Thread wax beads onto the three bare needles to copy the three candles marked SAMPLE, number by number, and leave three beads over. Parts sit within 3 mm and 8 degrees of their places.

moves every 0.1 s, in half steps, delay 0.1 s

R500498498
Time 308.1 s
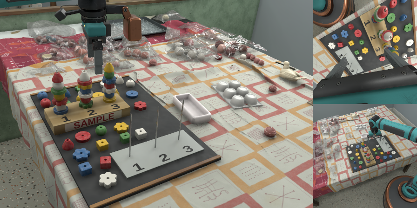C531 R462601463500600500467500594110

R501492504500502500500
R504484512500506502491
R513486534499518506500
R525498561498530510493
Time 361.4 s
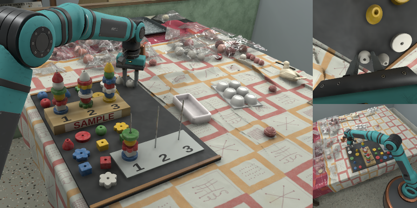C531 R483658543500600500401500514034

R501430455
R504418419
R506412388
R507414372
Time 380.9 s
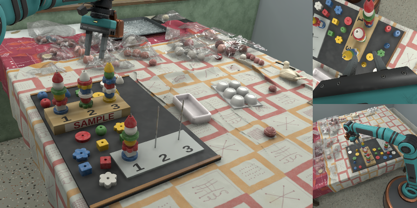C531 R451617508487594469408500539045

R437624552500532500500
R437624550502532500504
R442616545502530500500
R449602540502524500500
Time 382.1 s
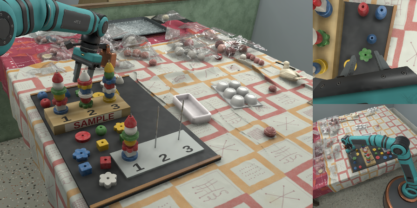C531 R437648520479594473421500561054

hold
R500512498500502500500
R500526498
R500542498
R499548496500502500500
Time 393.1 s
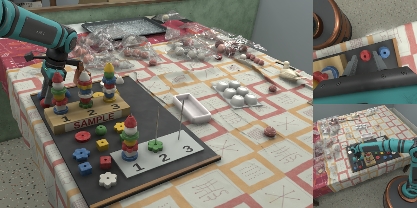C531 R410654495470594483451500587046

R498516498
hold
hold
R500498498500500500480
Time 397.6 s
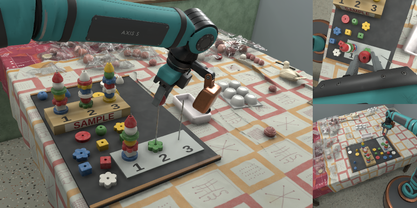C531 R510616442471594518551500586034

hold
R498502500
R498506500
R498512500
R498520500
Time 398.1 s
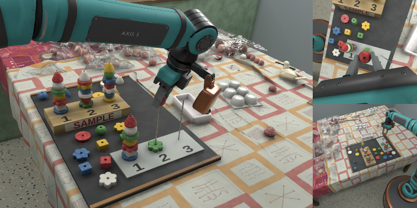C531 R510617442471594518551500586034

R498530498
R498544498
R498568498
R500592498
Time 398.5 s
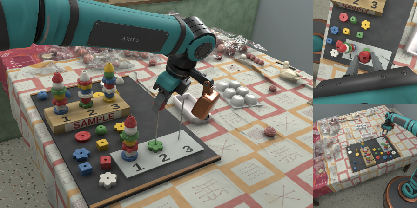C531 R510623443470594518551500586034

R500610498
R500618498
R500614498
R498602498
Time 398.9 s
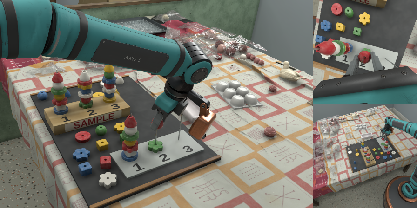C531 R510641443470594518551500586034

R498578498
R498554498500500500511
R498530498
hold
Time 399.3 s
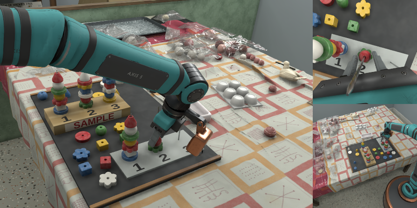C531 R510652443470594518551500586045

hold
hold
R500498498
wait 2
R500476498
R500452498
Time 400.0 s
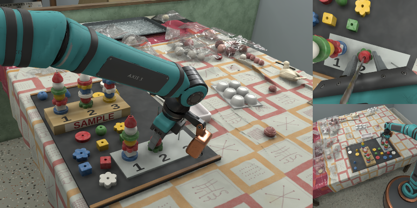C531 R510652443470594518551500586045

R498414500
R496382503
R493360509500496500500
R488352518500494500500
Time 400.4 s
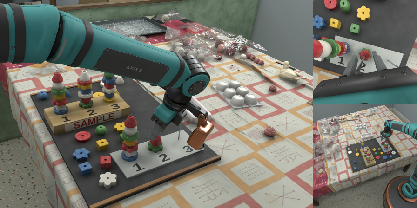C531 R510640443471594518551500586045

R480354531500488500500
R471366549500482500503
R457404577500472500500
R445446603500464500500
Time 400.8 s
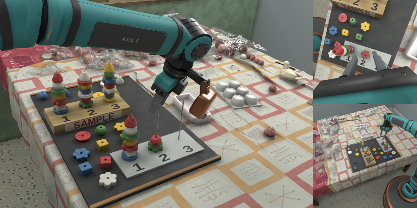C531 R507618448470594515545500589048

R433480621500458502500
R428498630500456502500
R427504632500456502500
R427508632500454502503
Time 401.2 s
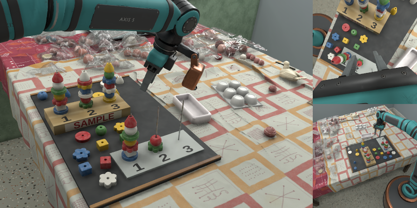C531 R497614466467594508525500597048

R427508632502454502500
R427508632502454502503
R427508632502454500500
R429508632500456500500
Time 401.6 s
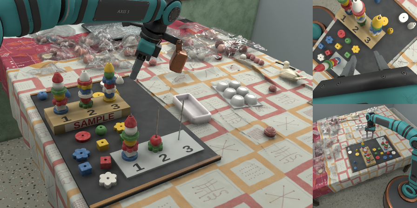C531 R486616487466594500500500600052

R429510632500456500500
R428514630500456502503
R430530626502458502500
R433550619502458502500
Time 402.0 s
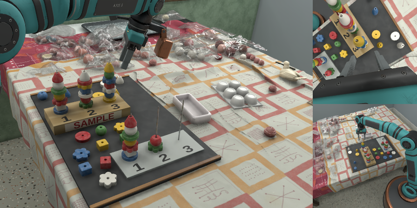C531 R476618508467594491476501597055

R439572610502462502500
R443586604500464502500
R446596599500466500500
R447598595500468500503
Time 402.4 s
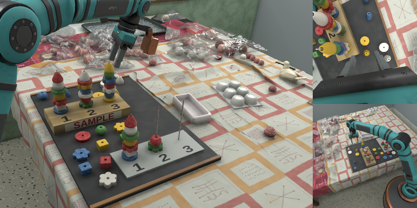C531 R467629525469594485456500590055

R452592586502470500500
R457582575502474500500
R469566553502482500500
R480548531
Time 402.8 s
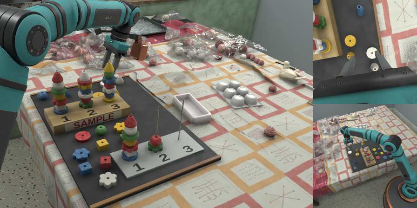C531 R459643539472594480442500582058

R492528511
hold
hold
R498500498
